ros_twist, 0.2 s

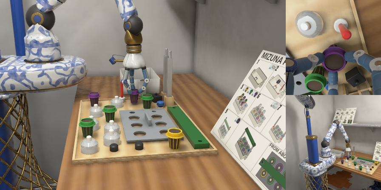R 422 -132 70, 2 -1 -100, 80 60 1, 36, tips 0 -26 146, 26 15 146, -19 10 146. Base. Camera 278 -1319 394, 14 95 -28, 99 -15 0

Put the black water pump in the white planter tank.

twist: {linear: {x: -0.016, y: -0.011, z: -0.023}, angular: {x: 0.00, y: 0.00, z: 0.00}}
gripper: {position: 0.021}
thumb: {thumb_x: 0.000, thumb_y: 0.000, thumb_z: 0.000}
index: {index_x: 0.000, index_y: 0.000, index_z: 0.000}
middle: {middle_x: 0.000, middle_y: 0.000, middle_z: 0.000}
cmd_vel: {linear: {x: 0.000, y: 0.000}, angular: {z: 0.00}}
